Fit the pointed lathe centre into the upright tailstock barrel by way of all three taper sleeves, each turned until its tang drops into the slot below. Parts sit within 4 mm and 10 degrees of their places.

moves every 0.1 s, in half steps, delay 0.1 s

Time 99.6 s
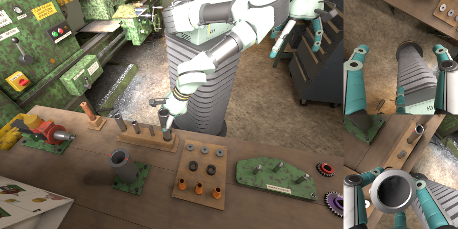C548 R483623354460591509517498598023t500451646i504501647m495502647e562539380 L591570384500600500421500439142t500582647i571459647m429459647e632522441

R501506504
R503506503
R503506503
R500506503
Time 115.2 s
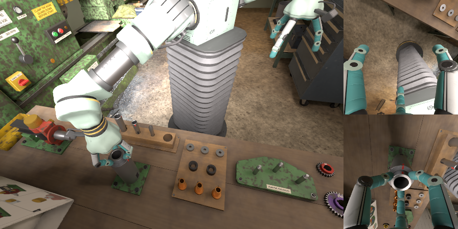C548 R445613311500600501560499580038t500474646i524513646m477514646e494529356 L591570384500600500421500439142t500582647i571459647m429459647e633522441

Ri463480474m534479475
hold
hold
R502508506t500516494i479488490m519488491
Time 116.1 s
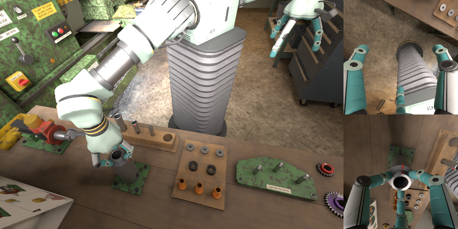C548 R445613311500600501560499580042t500471646i526514646m476514646e493530356 L591570385500600500421500439142t500582647i571459647m429459647e632522441

R499462511t500492501i505504501m493504501
R497442521t500495501i503503501m495502501
R488440551500498500500m498501501
R480452585
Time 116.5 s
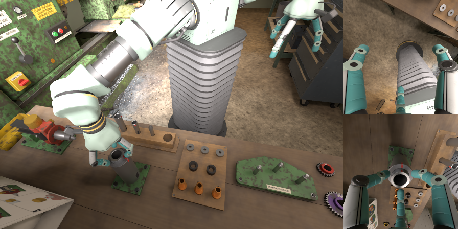C548 R444608313500600501560499580056t500464647i531518647m469518647e494524358 L591570384500600500421500439142t500582647i571459647m429459647e632522441

R471474612500498500500
R468490621
R468500623500498500500
R466504625500498500500
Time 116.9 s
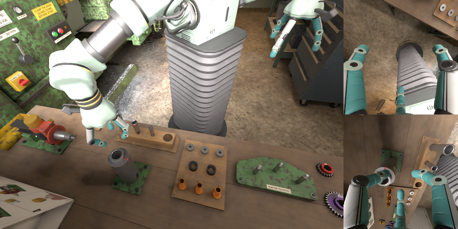C548 R441604327500600501559499581056t500464647i531518647m469518647e494516362 L591570385500600500421500439142t500582647i571459647m429459647e632522441

R469508625
R469516625500498500500e462460529
R471528618500498500500
R473542606
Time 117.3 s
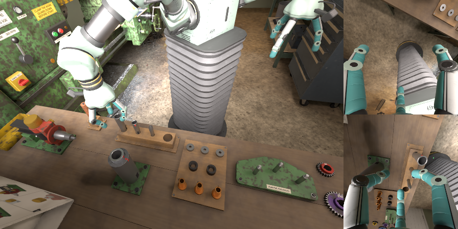C548 R435605347501600500558499581056t500464647i531518647m469518647e490508367 L591570384500600500421500439142t500582647i571459647m429459647e632522441

R480552579
R488554551
R495540528
R497524513500498500500
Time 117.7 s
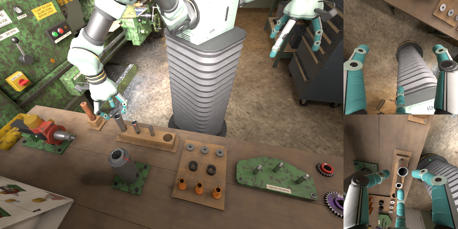C548 R431614362501600500558499582056t500464647i531518647m469518647e480507370 L591570385500600500421500439142t500582647i571459647m429459647e632522441

R499508506
hold
hold
hold
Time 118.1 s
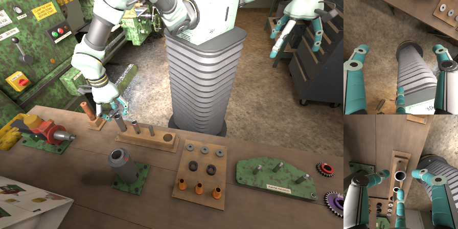C548 R431617362501600500557499582056t500464647i531518647m469518647e479507370 L591570384500600500421500439142t500582647i571459647m429459647e632522441

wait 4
R501498502
hold
hold
hold
R497510503t500505500i496497500m504498500
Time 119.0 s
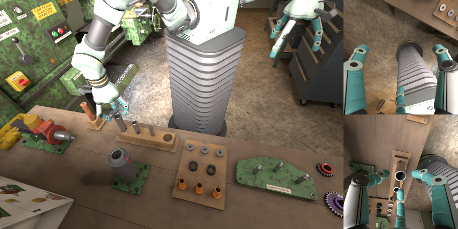C548 R431617362501600500557499582056t500464647i531518647m469518647e479508369 L591570384500600500421500439142t500582647i571459647m429459647e632522441

R497522503500500503500t500506500i495497500m505497500
R497532503t500506500
R500530503t500508498i490494497m510494497
Rt500501499i498499499m501499499
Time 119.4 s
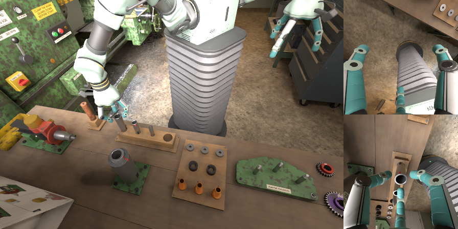C548 R430621362500600500557500582045t500470647i527515647m474515647e478510368 L591570384500600500421500439142t500582647i571459647m429459647e632522441

R501508504t500499500m499500500
Ri503502501
Rm498501501
hold
